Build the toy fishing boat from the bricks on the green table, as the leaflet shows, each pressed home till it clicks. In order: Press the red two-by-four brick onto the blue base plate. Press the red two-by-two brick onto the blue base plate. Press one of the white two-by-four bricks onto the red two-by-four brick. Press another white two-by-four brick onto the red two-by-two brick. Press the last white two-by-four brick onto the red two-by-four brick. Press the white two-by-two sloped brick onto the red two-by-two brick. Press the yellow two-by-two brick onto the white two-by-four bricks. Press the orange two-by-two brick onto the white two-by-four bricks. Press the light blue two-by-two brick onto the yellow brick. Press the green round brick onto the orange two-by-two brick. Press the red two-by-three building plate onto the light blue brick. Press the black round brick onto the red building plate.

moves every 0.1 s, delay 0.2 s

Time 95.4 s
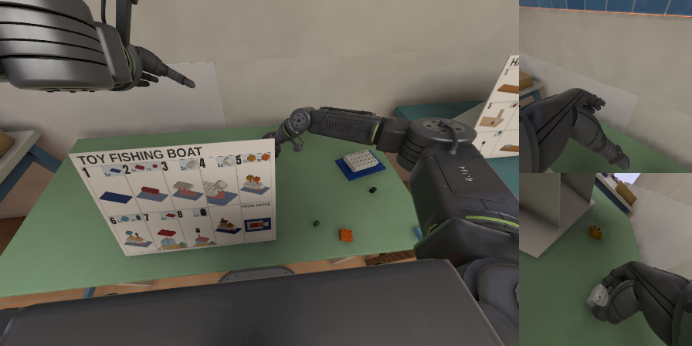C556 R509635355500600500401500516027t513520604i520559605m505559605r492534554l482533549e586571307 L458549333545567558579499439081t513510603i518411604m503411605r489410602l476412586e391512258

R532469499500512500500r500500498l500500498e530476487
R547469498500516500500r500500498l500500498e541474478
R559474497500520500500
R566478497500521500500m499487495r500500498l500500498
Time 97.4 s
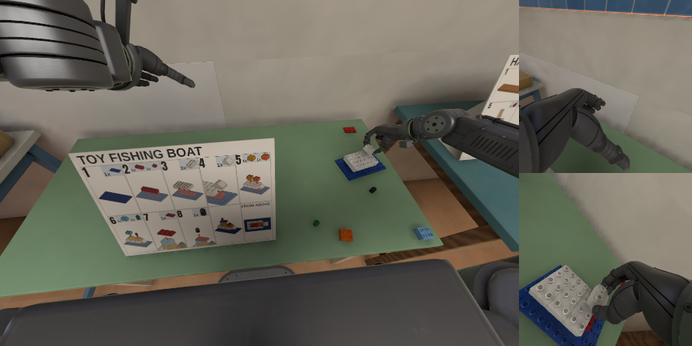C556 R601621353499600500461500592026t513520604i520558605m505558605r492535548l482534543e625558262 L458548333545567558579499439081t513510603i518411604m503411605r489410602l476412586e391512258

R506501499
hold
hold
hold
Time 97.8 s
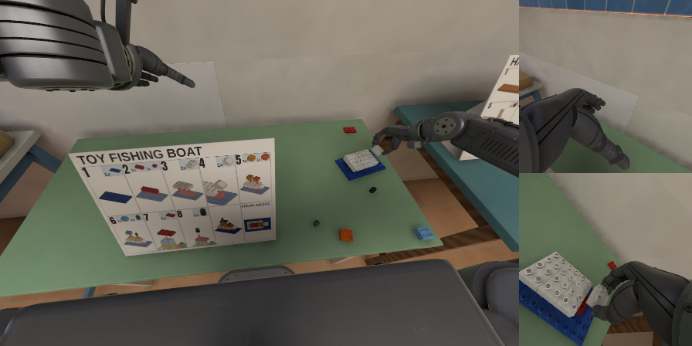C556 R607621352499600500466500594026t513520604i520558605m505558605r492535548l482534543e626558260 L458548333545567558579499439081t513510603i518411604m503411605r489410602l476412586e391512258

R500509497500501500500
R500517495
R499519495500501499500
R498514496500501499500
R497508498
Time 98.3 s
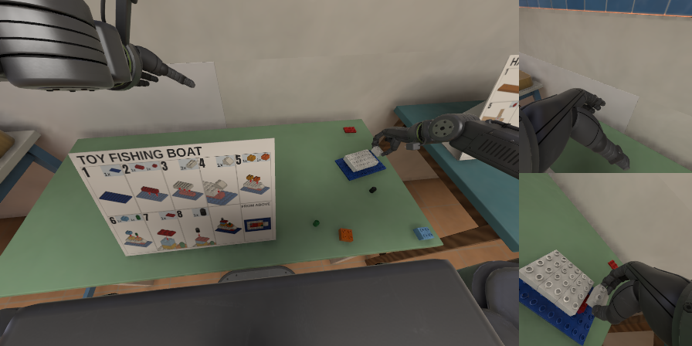C556 R607624352500600500467500594026t513520604i520558605m505558605r492535548l482534543e626559260 L458548333545567558579499439081t513510603i518411604m503411605r489410602l476412586e391512258

R498505498
hold
R500503499
R499502500
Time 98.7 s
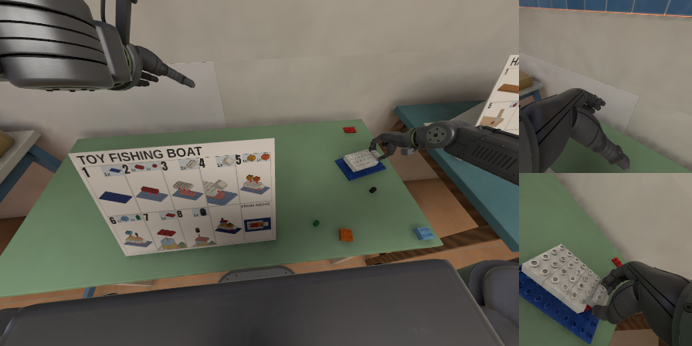C556 R606627351500600500468500595026t513520604i520558605m505558605r492535548l482534543e626559261 L458548333545567558579499439081t513510603i518411604m503411605r489410602l476412586e391512258

R499502501
R499501500
R500501498
R500501497
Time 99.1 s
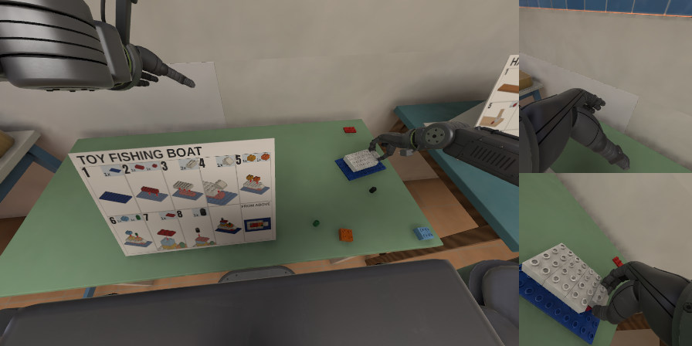C556 R606628351500600500468500595026t513520604i520558605m505558605r492535548l482534543e626559261 L458548333545567558579499439081t513510603i518411604m503411605r489410602l476412586e391512258

R501501496
R500501498
R499501500
R498502501500500499500
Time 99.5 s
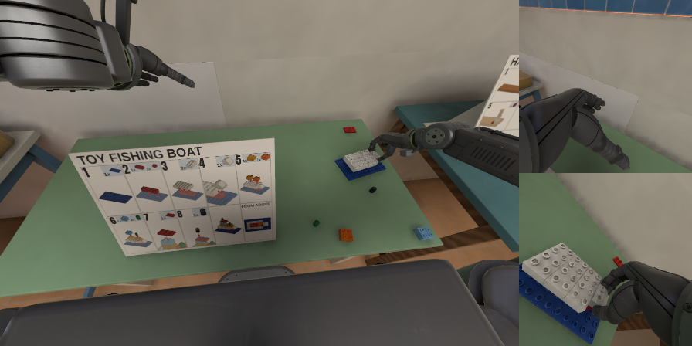C556 R606628351500600500468500595026t513520604i520558605m505558605r492535548l482534543e626559261 L458548333545567558579499439081t513510603i518411604m503411605r489410602l476412586e391512258

R498504500501500496500
R497506499502500492500
R497508498504500489500
R497509498t504526491i499487497r500501499l500501499
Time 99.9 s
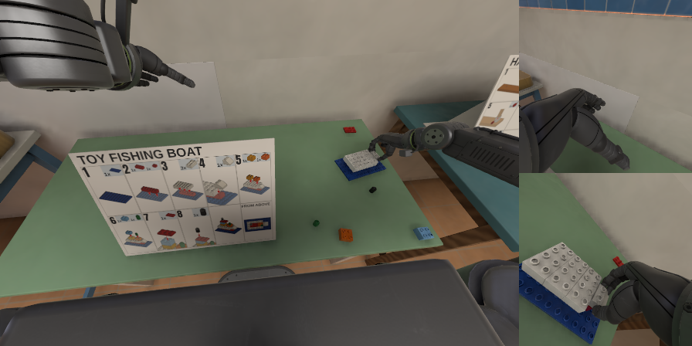C556 R606628351501600500468500595026t513520604i520558605m505558605r492535548l482534543e626559261 L458548333545567558579499439081t513510603i518411604m503411605r489410602l476412586e391512258

R498508498
hold
R499507499
R500504499498500503500
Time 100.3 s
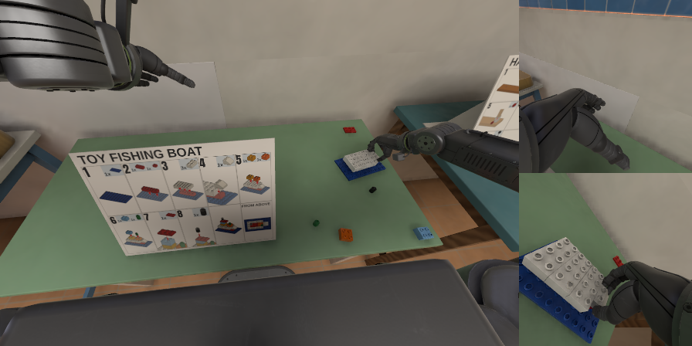C556 R606629351510599504468500595026t512520604i520558605m505558605r492535547l482535543e626559261 L458548333545567559579499439081t513510603i518411604m503411605r489410602l476412586e391512259

R501502500497500507500
R502501500497500507500
hold
hold
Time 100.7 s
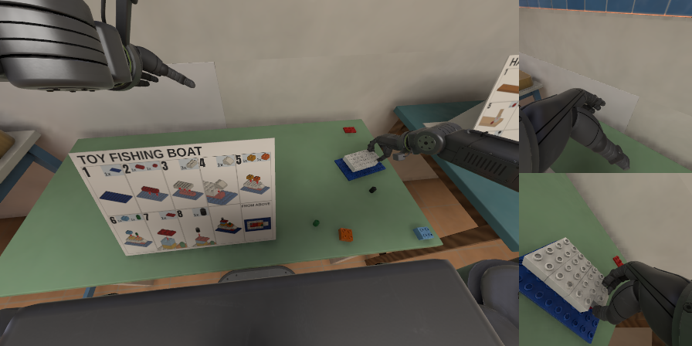C556 R606629351508600503468500595026t512520604i520558605m505558605r492535547l482535542e626559261 L458549333545567558579499439081t513510603i518411604m503411605r489410602l476412586e391512259

hold
hold
hold
R500500499t503520494i498490497m499490497
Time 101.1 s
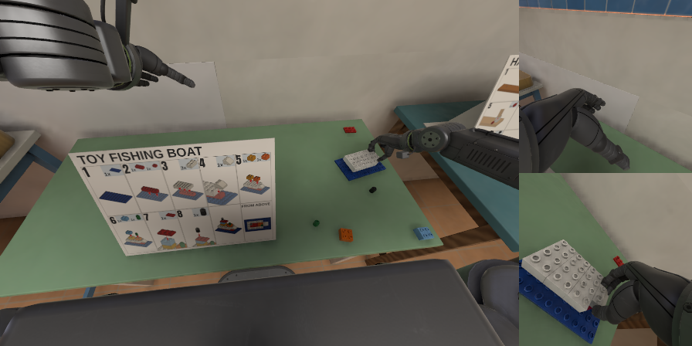C556 R606629351504600501468500595026t513520604i521558605m506558605r492535547l482535542e626559261 L458548333545567558579499439081t513510603i518411604m503411605r489410602l476412586e391512258

R500499500t501507498i499497499m500496499
R500498500t500499500i500501500m500501500
Rt500499500
R499498499t500499500i500502500m500502500
R499496499t500499500i500502500m500502500
R497486499500498500500t500495500i500505500m500505500r500500501l500500501
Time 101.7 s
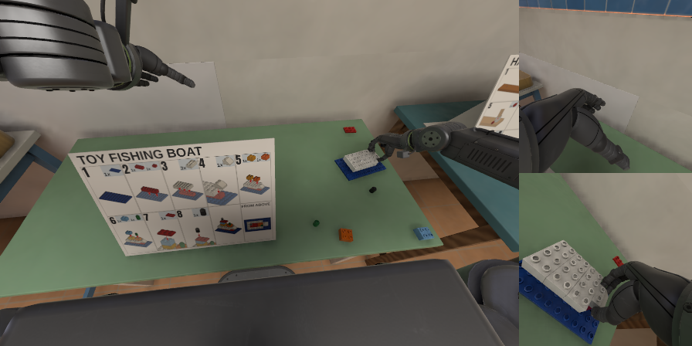C556 R606628351504600501468500595030t513517604i520560605m505560605r492535547l482535542e626559261 L458548333545567558579499439081t513510603i518411604m503411605r489410602l476412586e391512258

R493475499500496500500t500490500i500510500m500510500r500498503l501498502
R482470498501489499500i500509500m500509500r500499505l500499503
R470472496501483497500r500499503l500499505
R461478495502479496500r500500502l500499504
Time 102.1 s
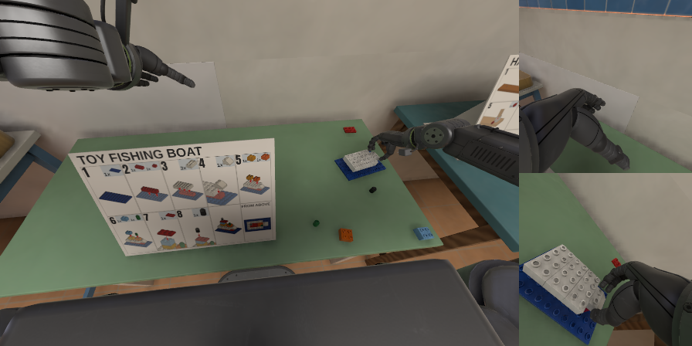C556 R605625351504600501466500594041t513512604i520566605m506566605r492535548l482535543e626559260 L458548333545567558579499439081t513510603i518411604m503411605r489410602l476412586e391512258

R455482495502477496500r500501503l501499503
R453486494502476496500r500500503l501499502
R452489494503475497500e497496512
R452491494503475497500r500500502l500500501
